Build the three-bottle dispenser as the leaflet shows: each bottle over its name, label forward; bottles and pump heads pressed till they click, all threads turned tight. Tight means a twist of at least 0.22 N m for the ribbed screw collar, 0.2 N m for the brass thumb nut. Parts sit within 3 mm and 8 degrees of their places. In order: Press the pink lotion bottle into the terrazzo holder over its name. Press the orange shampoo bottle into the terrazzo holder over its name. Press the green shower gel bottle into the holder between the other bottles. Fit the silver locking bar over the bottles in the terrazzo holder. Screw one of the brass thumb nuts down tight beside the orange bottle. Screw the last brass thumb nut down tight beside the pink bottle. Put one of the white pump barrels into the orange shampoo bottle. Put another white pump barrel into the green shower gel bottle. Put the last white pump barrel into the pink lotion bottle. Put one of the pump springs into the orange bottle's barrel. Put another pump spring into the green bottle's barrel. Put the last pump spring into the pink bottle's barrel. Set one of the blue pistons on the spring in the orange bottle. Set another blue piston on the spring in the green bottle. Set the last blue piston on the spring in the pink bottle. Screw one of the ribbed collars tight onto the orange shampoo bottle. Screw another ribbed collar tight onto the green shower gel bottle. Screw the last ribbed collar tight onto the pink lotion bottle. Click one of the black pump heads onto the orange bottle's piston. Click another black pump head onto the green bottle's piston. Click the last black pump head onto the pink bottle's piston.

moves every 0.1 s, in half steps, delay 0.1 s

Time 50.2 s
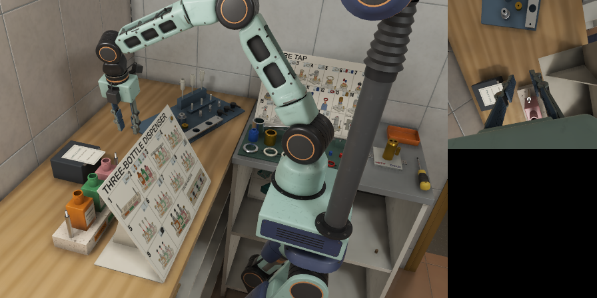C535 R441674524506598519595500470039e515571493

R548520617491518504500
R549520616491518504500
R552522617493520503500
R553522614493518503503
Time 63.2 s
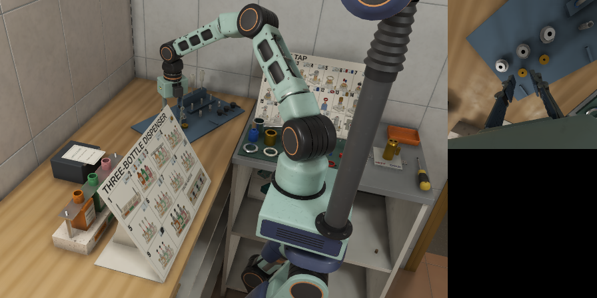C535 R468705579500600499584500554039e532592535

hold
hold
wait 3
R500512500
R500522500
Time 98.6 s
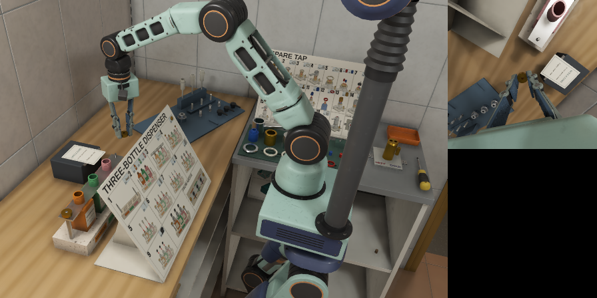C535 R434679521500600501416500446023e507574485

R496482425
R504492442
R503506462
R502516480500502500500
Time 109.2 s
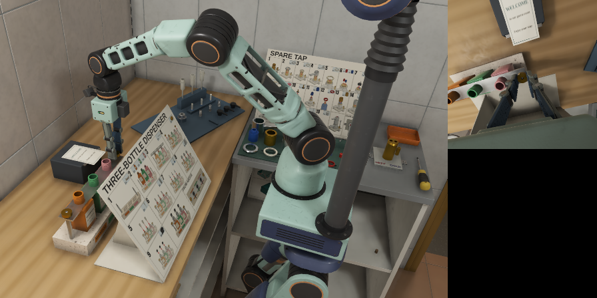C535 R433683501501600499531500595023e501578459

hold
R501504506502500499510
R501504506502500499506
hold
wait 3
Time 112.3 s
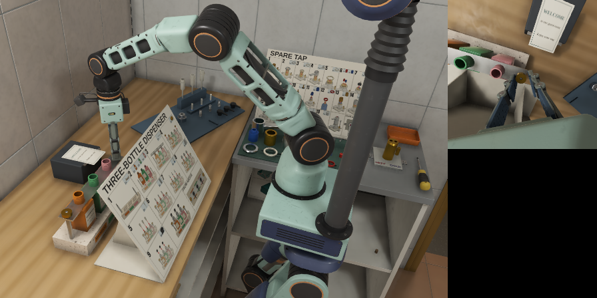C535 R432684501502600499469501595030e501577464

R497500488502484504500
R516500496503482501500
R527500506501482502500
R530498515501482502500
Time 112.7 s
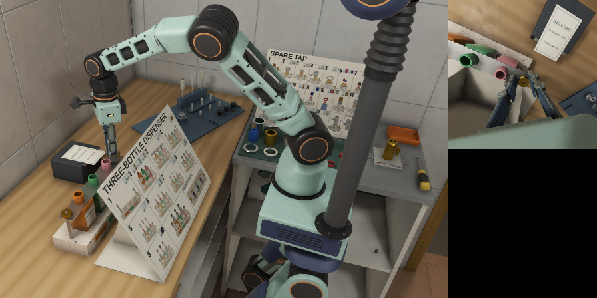C535 R431684500501600500457500590029e502576464

R530498520500482500500
R510500519499482498500
R491502519499482498500
R478502505500482500500
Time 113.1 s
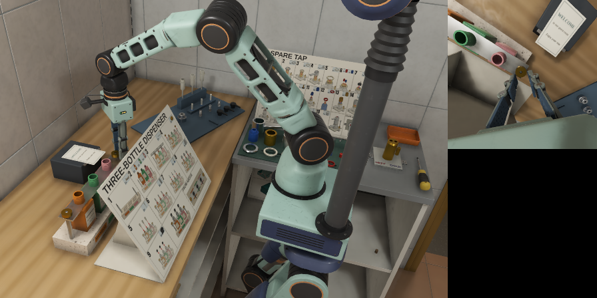C535 R437684503500600500444500583029e505573467

R470500491501482502500
R464500481501482502500
R467500479503482501500
R486500482503482501500
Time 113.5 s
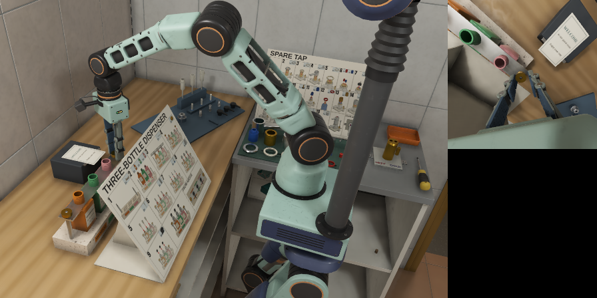C535 R432684501501600499433502574030e502576467

R503498486502482504500
R516498502499482503500
R522500517501482502500
R524500527500484500500
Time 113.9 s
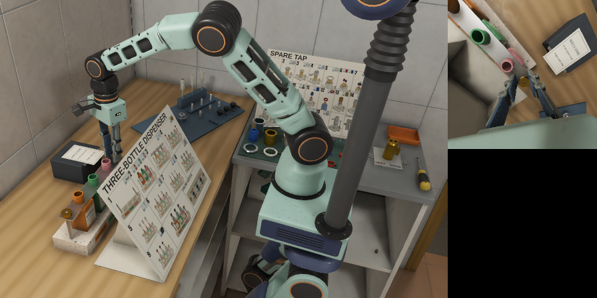C535 R432684499500600500423500564030e504574467

R521500528500486500500
R506500524499490498500
R488498514
R479500496500500500500
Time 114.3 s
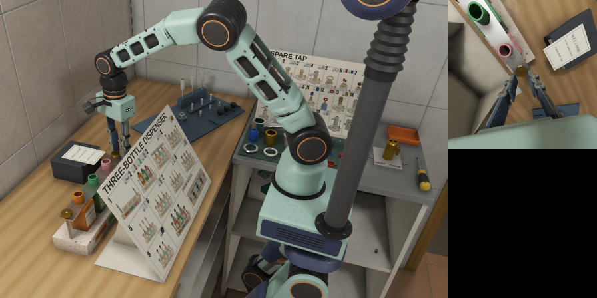C535 R435684505500600500417500555029e505574470

R478502479
R471500469
R471500469
R488500477
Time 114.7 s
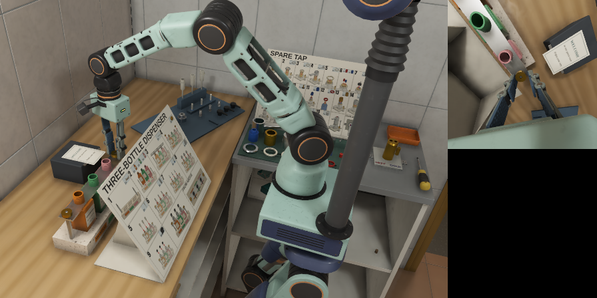C535 R432684501502600500417501555030e503575469

R505500487
R517500504
R519498520
R523500529
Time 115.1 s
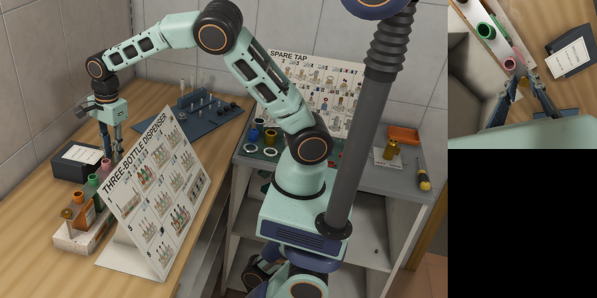C535 R432684499500600500417500555030e504574468

R523500529
R511500521
R500500511
R495500504
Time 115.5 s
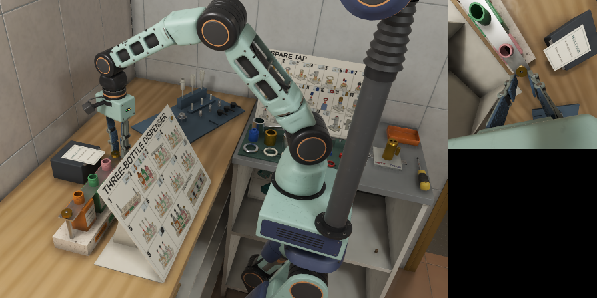C535 R436684504500600500417500555029e506573470

hold
hold
hold
hold
R494500501
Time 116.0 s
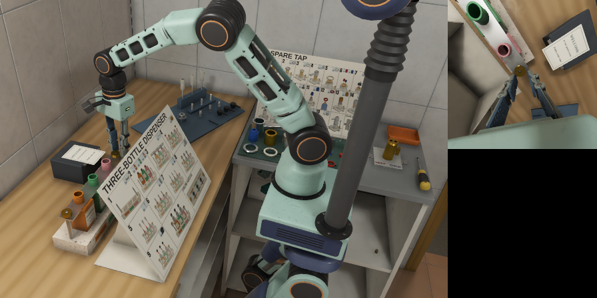C535 R435684505500600500417500555029e505573470

R489500500
R485500489
R479500476
R473500468
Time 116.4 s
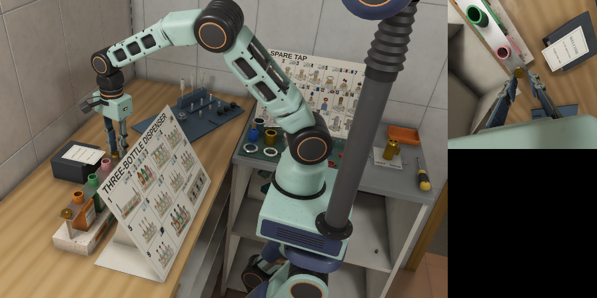C535 R433684503501600500417501555030e504575469

R474500470
R491500478
R507500486
R519500503
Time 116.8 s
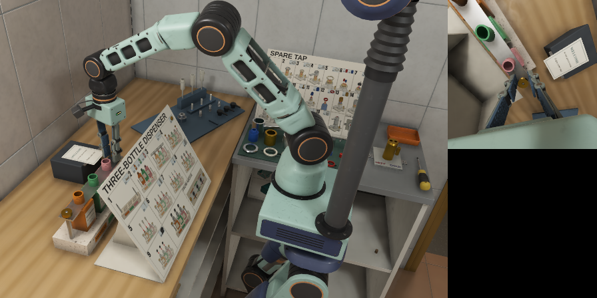C535 R431684498501600500417500555029e503575468

R519498520
R526500530
R523500529
R510500524
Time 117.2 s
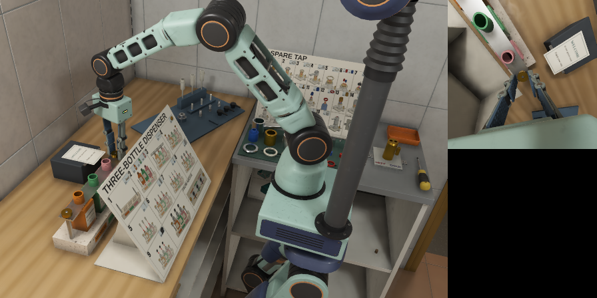C535 R435684503500600500417500555030e506573469

R491500515
R481500495
R480500478
R474500470
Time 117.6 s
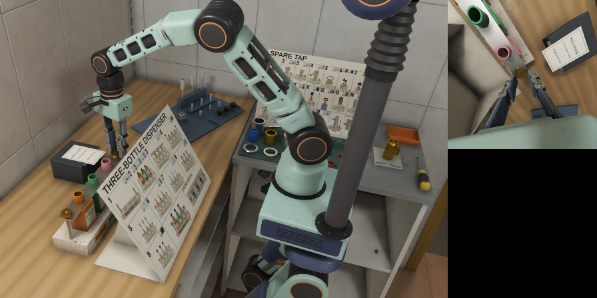C535 R434684504501600500417501555030e504574470

R477500471
R488500477
R507500486
R519500503
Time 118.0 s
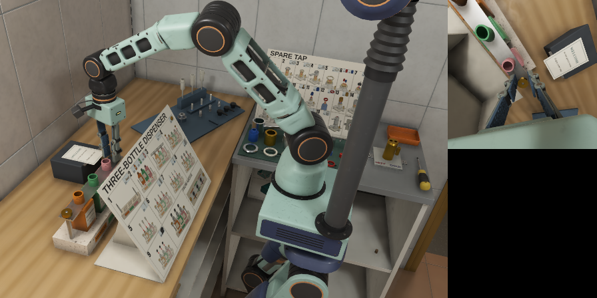C535 R431684498501600500417500555029e504574467

R522498521
R526500530
R523500529
R510500524
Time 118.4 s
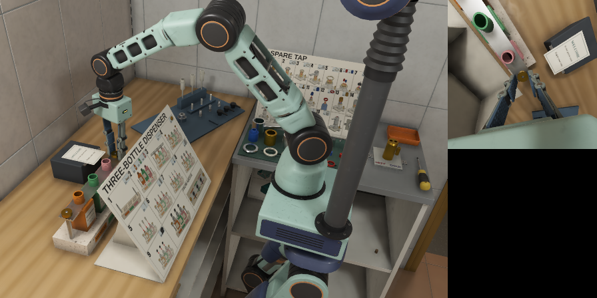C535 R434684502500600500417500555030e505573469

R491500515
R479500496
R478500479
R471500469
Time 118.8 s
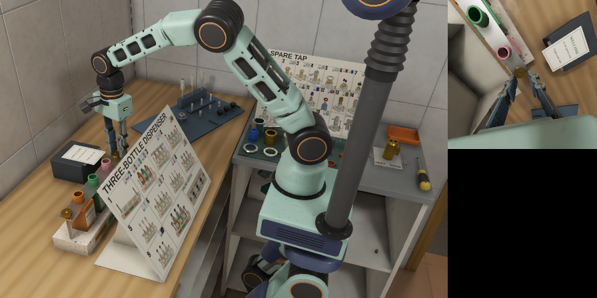C535 R434684504501600500417501555030e504574470

R476500469
R490498476
R507498486
R519500505
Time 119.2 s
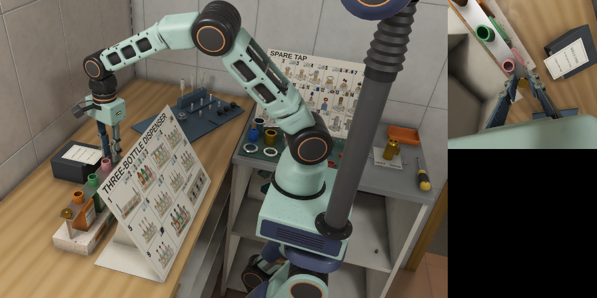C535 R431684498501600500417500555029e503575468

R522500521
R525500528
R523500529
R508500523
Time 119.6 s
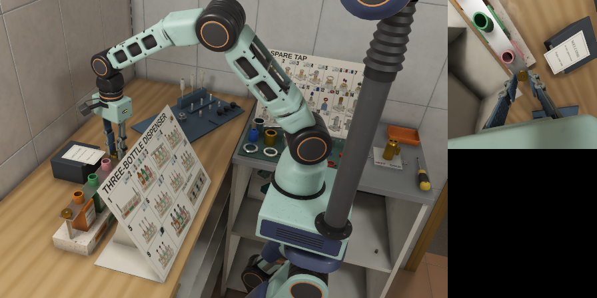C535 R434684502500600500417500555030e505573469

R493500514
R481500495
R481500480
R474500470
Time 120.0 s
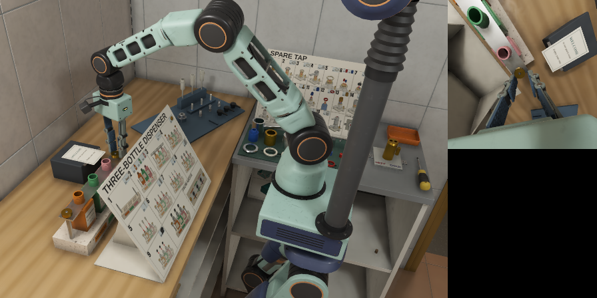C535 R434684503501600500417501555030e504574470

R477500471
R490500476
R505500487
R519500503
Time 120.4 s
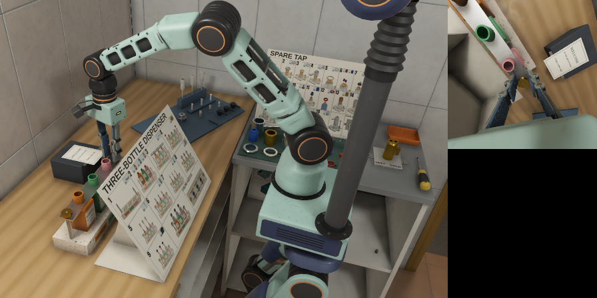C535 R431684498501600500417500555029e504574467

R522500521
R526500530
R525500528
R513500521
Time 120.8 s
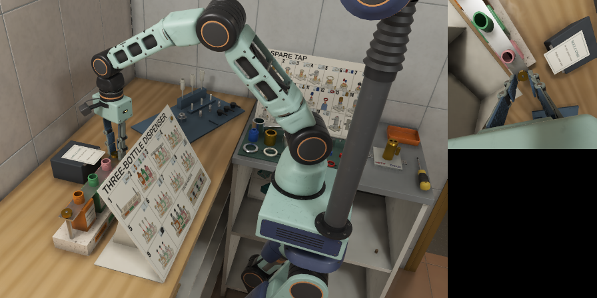C535 R435684502499600500417499555030e506573469

R503500512
hold
hold
hold
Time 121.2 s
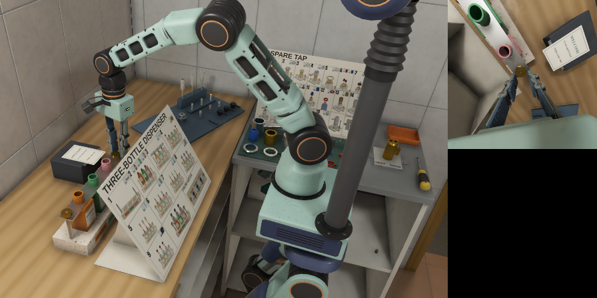C535 R435684504500600500417500555029e505573470

R493500505
R484502504
R482502493
R475502478500500500500
R470500469
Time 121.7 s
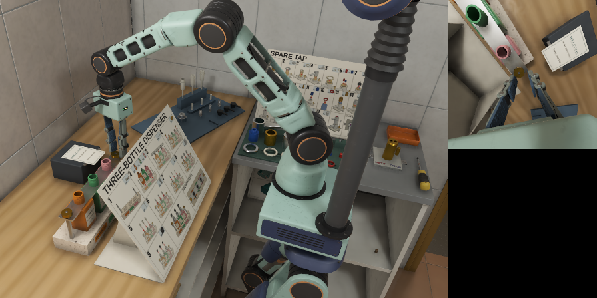C535 R434684504501600500417501555030e504575470

R472500471
R489500479
R503500488
R518500506
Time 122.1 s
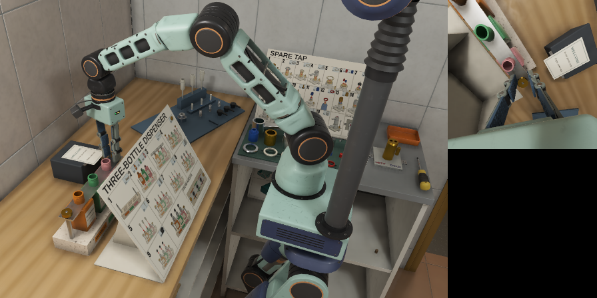C535 R430684498502600500417501555029e502576468

R519498520
R521498530
R522498532
R508498525
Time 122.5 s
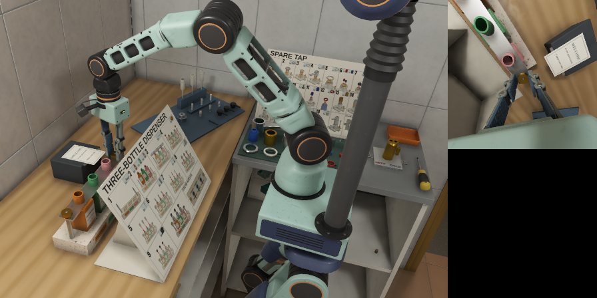C535 R433684501501600500417501555029e504574469

R489498515
R479502496
R476502480
R470502469
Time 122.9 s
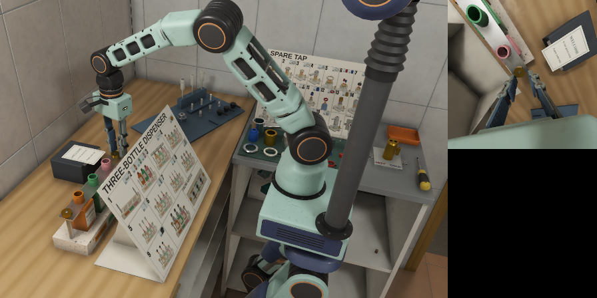C535 R434684504502600500417502555030e503575470

R473502472
R486500478
R504500485
R516500502
